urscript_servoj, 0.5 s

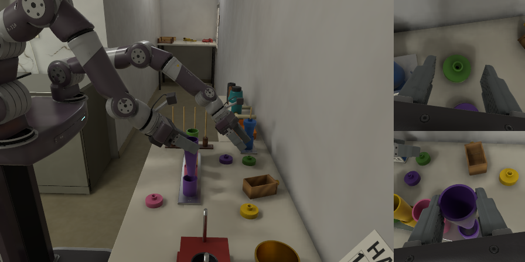R joints 7 10 40 103 137 32 22, 559 -168 172, 77 27 -58, 33 -94 0, 43. L joints -8 72 -5 62 -129 -12 -60, 748 53 77, 66 -26 -71, -36 -93 0, 61. Torso joints 722. Base. Camera 581 -889 519, -1 92 -39, 100 2 2
servoj([0.1228, 0.1811, 0.6908, 1.7970, 2.3915, 0.5642, 0.3910]) # right
rq_move(138) # right
servoj([-0.1438, 1.2526, -0.0916, 1.0756, -2.2531, -0.2093, -1.0396]) # left
rq_move(89) # left
set_torso([0.722])
set_base([0.000, 0.000, 0.0000])

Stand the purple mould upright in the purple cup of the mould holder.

servoj([0.1303, 0.2870, 0.7799, 1.7198, 2.4686, 0.6512, 0.2945]) # right
rq_move(149) # right
servoj([-0.1438, 1.2514, -0.0904, 1.0763, -2.2497, -0.2089, -1.0429]) # left
